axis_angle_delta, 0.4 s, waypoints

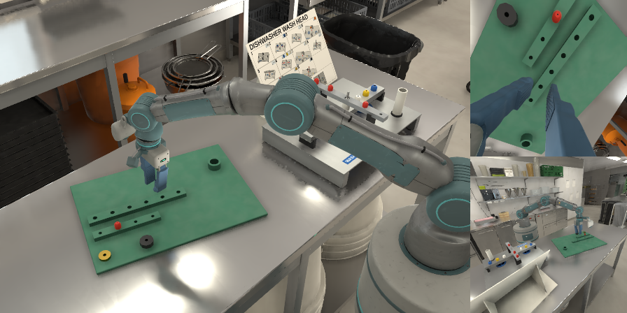R 568 549 105, 10 3 -99, 94 33 10, 29. Base. Camera -448 763 1041, 69 -32 -64, -42 -91 1

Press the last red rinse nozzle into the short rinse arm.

position: 0.1 -0.2 0.0; rotation: -0.80 0.60 0.00 0.1
base: -0.5 1.3 0.0
